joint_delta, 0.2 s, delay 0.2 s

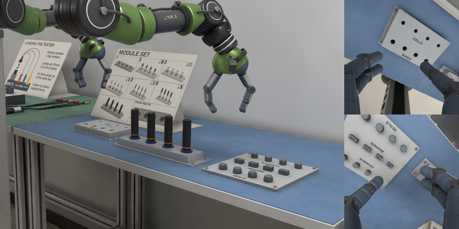R joints 3 -8 103 -26 -65 -134, 464 -284 170, 2 3 -100, -72 70 1, 59, tips 0 -39 145, 12 37 147, -12 38 147. L joints 21 2 92 40 -89 96, 485 299 167, 1 1 -100, 43 -90 0, 60, tips 0 39 146, 12 -38 147, -12 -38 147. Torso joints 836. Base. Camera -533 -1002 388, 72 66 -20, 68 -73 2

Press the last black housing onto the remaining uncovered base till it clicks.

R515502491502514489501t500500500i500500500m500500500 L500500500500500500501t500500500i500500500m500501500 B500500500
